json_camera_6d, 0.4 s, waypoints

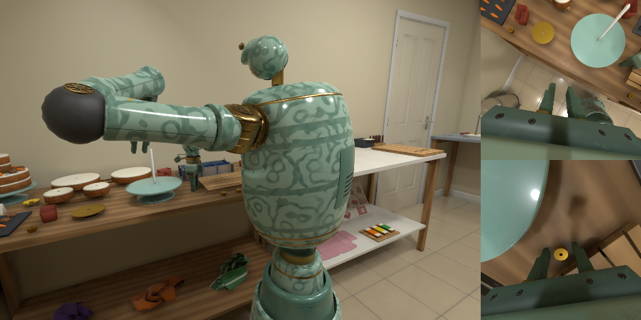R -217 130 1068, 2 98 21, 9 -21 97, 43. L -319 -35 706, -30 85 43, 75 -7 66, 22. Base. Camera 1222, -3 -97 -22
{"right": {"position": [-0.217, 0.130, 1.068], "rotation": [-0.996, 0.003, 0.090, 0.088, -0.212, 0.973], "gripper": 0.043}, "left": {"position": [-0.319, -0.035, 0.706], "rotation": [-0.588, -0.519, 0.620, 0.751, -0.066, 0.657], "gripper": 0.022}, "base": [0.000, 0.000, 0.000]}

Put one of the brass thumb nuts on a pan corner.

{"right": {"position": [-0.217, 0.131, 1.069], "rotation": [-0.996, 0.004, 0.091, 0.088, -0.215, 0.973], "gripper": 0.000}, "left": {"position": [-0.319, -0.035, 0.706], "rotation": [-0.588, -0.519, 0.620, 0.751, -0.066, 0.657], "gripper": 0.022}, "base": [0.000, 0.000, 0.000]}
